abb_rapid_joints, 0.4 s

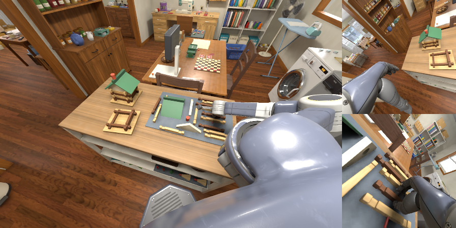R joints 88 85 -126 99 26 -55 88, 388 -527 33, -8 -18 -98, 72 -69 7, 12, tips 15 33 125, 24 60 126, 6 60 126, -10 40 64, -21 39 58. L joints 61 94 -41 97 78 -107 30, 465 305 428, 0 0 -100, -100 0 0, 96, tips 15 12 123, 21 -106 124, 4 -106 125, -13 -107 122, -28 -104 102. Torso joints 632. Base. Head -28 51. Camera 100 -36 647, 55 -30 -78, -47 -88 0
T_ROB_R: MoveAbsJ [87.6,84.8,-125.7,98.6,25.8,-54.9,87.8], vmax, fine, tool0;
T_ROB_R: g_MoveTo 11.6;
T_ROB_R: Set_thumb [15.0,33.1,124.7];
T_ROB_R: Set_index [24.0,59.6,125.8];
T_ROB_R: Set_middle [6.1,59.7,126.0];
T_ROB_R: Set_ring [-9.7,40.3,64.4];
T_ROB_R: Set_little [-21.1,39.3,58.1];
T_ROB_L: MoveAbsJ [60.8,94.0,-41.2,97.1,77.8,-107.3,29.7], vmax, fine, tool0;
T_ROB_L: g_MoveTo 96.0;
T_ROB_L: Set_thumb [15.1,12.0,123.1];
T_ROB_L: Set_index [21.1,-105.7,124.2];
T_ROB_L: Set_middle [4.0,-106.2,125.3];
T_ROB_L: Set_ring [-12.5,-106.9,121.6];
T_ROB_L: Set_little [-28.1,-104.4,102.2];
Set_torso [631.5];
Set_base [0.0,0.0,0.0];
Set_head [-28.2,51.3];

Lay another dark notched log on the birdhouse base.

T_ROB_R: MoveAbsJ [87.8,87.8,-124.2,101.0,28.8,-55.9,86.9], vmax, fine, tool0;
T_ROB_R: g_MoveTo 0.0;
T_ROB_R: Set_thumb [17.0,50.2,118.9];
T_ROB_R: Set_index [22.0,50.6,122.8];
T_ROB_R: Set_middle [6.1,50.7,122.0];
T_ROB_R: Set_ring [-9.6,40.0,60.4];
T_ROB_R: Set_little [-20.6,39.1,54.2];
T_ROB_L: MoveAbsJ [60.9,93.7,-41.3,97.4,77.7,-107.2,29.7], vmax, fine, tool0;
Set_torso [633.2];
Set_base [-0.1,0.1,0.0];
Set_head [-28.1,51.2];
